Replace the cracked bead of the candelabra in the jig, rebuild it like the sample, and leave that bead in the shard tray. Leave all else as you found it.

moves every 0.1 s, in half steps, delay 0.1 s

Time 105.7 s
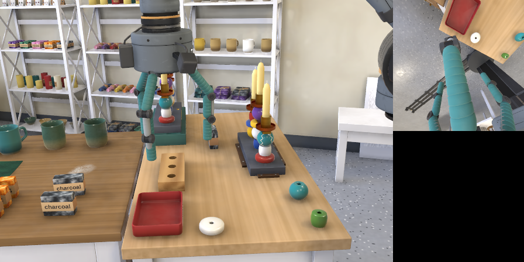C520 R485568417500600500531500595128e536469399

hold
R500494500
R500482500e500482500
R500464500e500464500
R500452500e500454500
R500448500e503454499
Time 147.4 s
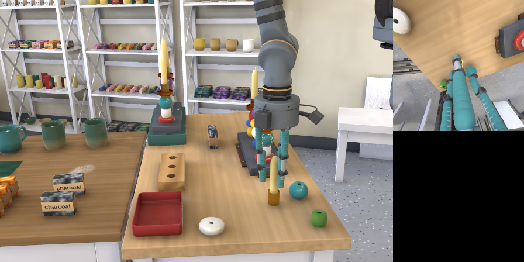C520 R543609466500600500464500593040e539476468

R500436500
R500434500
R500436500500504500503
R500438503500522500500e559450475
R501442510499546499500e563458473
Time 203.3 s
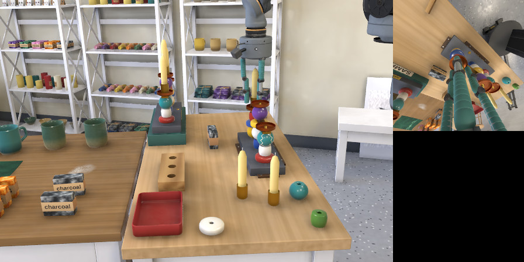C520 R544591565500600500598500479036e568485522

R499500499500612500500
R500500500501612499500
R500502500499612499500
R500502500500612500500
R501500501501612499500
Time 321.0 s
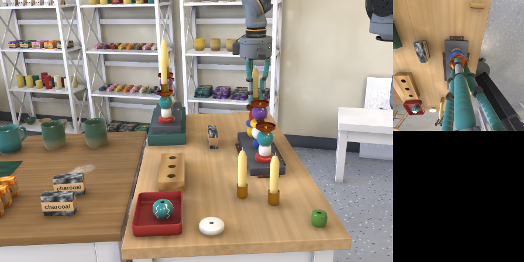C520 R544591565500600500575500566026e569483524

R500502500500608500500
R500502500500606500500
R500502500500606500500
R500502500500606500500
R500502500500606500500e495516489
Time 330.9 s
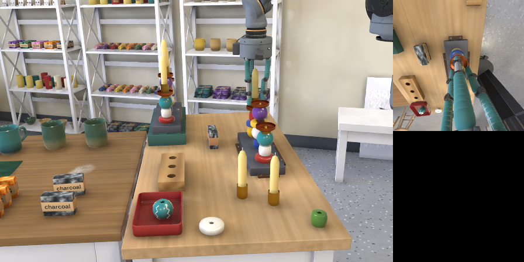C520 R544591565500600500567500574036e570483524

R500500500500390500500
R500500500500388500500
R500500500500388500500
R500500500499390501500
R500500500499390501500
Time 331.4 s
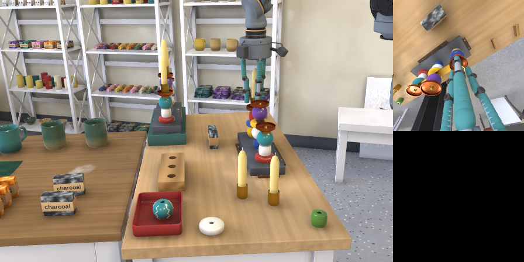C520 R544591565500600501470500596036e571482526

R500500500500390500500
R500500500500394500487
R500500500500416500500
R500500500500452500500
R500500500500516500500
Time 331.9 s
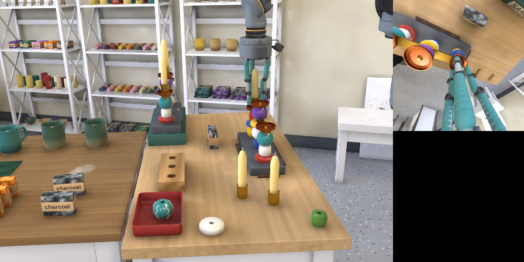C520 R544591565500600500407500538032e573482527

R500500500500576500500
R500500500500604500500e489500491
R500500500500610500493
R500500500500610500504
R500500500500610500500
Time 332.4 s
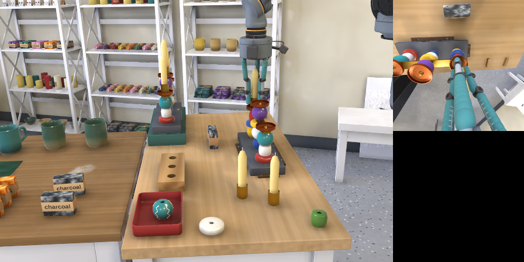C520 R544591565500600500440500580027e571482526

R500500500500610500500
R500500500500610500500
R500500500499608499500
R500500500499608499500
R500500500500610500500
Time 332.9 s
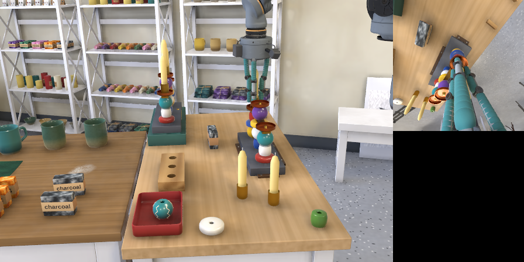C520 R544591565500600500536500593027e570483525

R500500500500610500500
R500500500500610500500
R500500500500610500500
R500500500500610500500
R500500500500608500500
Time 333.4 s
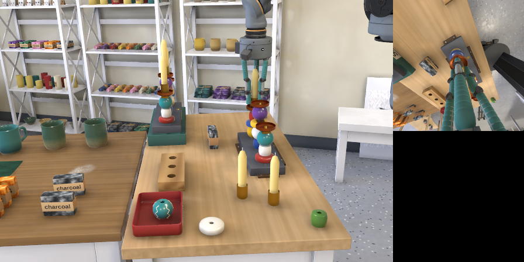C520 R544591565500600500598500518026e569484523

R500500500500608500500
R500500500500610500500
R500500500500610500500e495516489
R500500500499610499500
R500500500499610499500
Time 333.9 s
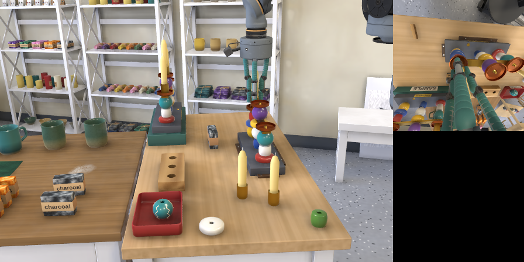C520 R544591565500600500568500426026e568486521

R500500500500608500500
R500500500500610500500
R500500500499610499500
R500500500499610499500
R500500500500602500500
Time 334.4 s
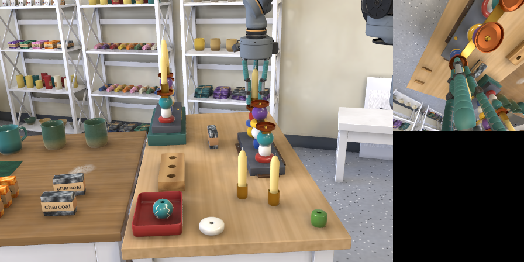C520 R544591565500600500473500404026e567490518

R500500500500564500500
R500500500500524500500
hold
hold
hold
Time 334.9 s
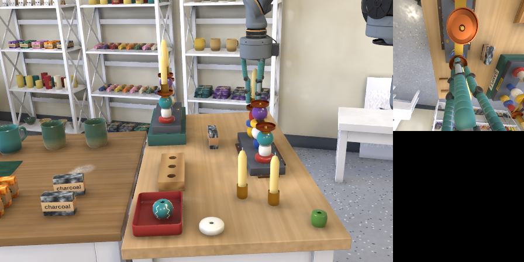C520 R544591565500600500431500428026e567491517

hold
R500502500
hold
hold
R500502500500482500510
R500502500500458500500
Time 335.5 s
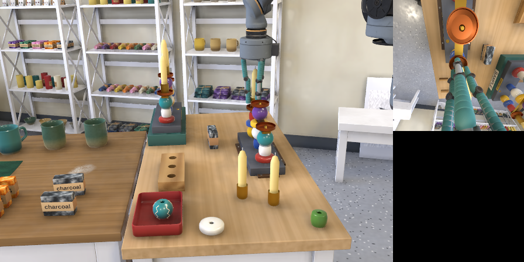C520 R544591565500600500431500428026e567491517

R500500500500428500500
R500498500500404500500
R500500500500392500500
R500500500500390500500
R500500500500388500500
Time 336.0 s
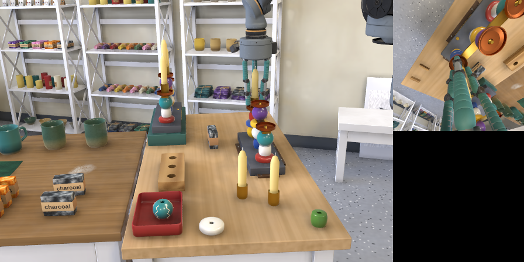C520 R544592565500600500503500400036e567489519

R500500500500388503500
R500500500499388501500
R500500500500390500500
R500500500500390500500
R500500500499390501500
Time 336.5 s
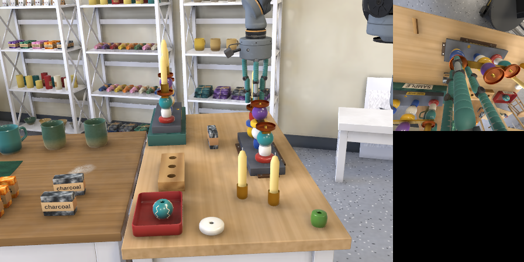C520 R544592565500600500588500452036e568486521

R500500500499388501500
R500500500501388501500
R500500500501390501500
R500498500500390500500
R500500500500390500500
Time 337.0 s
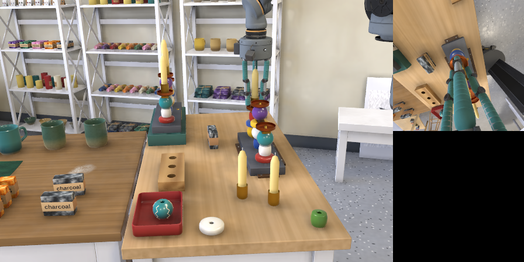C520 R544592565500600501586500550036e569483523

R500500500499388501500
R500500500499388501500
R501500501500390500500
R500500500500390500500
R500500500500390500500
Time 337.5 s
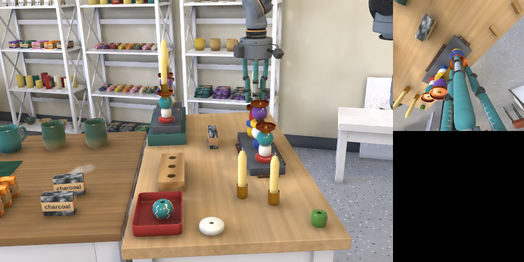C520 R544592565500600500501500600036e570482526

R500500500500390500500
R500500500500390500500
R500500500500388500500
R500500500500392500486
R500500500500416500500
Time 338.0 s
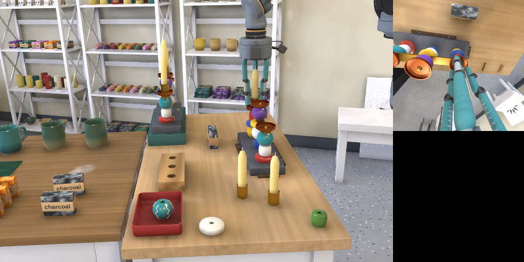C520 R544592565500600500415500553036e572482527

R500500500500452500500
R500500500500516500500
R500500500500576500500e492500494
R500500500500606500500
R500500500500612500495
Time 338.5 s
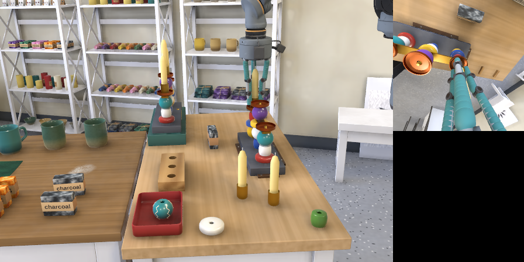C520 R544592565500600500418500558026e572482527

R500500500500610500500
R500500500500608500500
R500500500500610500500
R500500500500610500500
R500500500500610500500
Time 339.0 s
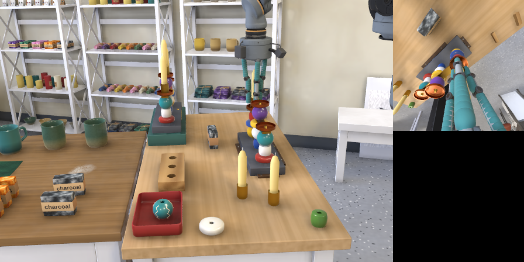C520 R544592565500600500506500600026e570482526

R500500500500610500500
R500500500500610500500
R500500500500610500500
R500500500500610500500e493510487
R500500500499608499500
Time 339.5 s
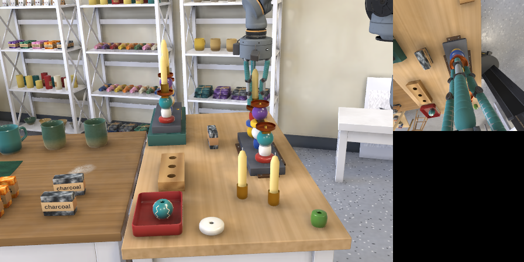C520 R544592565500600500588500547026e569483524

R500500500499610499500
R500500500500610500500
R500500500500608500500
R500500500500608500500
R500500500500610500500
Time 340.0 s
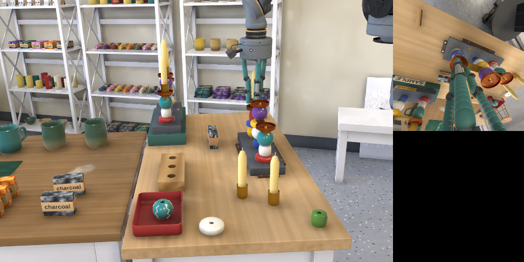C520 R544592565500600500587500450026e568486521

R500500500500610500500
R500500500499610499500
R500500500499610499500
R500498500500610500500
R500498500500610500500
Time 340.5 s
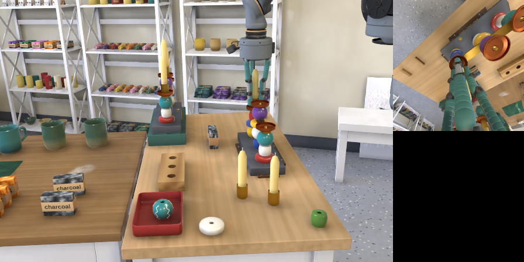C520 R544592565500600500503500400026e568488520

R500498500500608500500
R500498500499602499500
R500498500499564499500
R500498500500524500500
hold
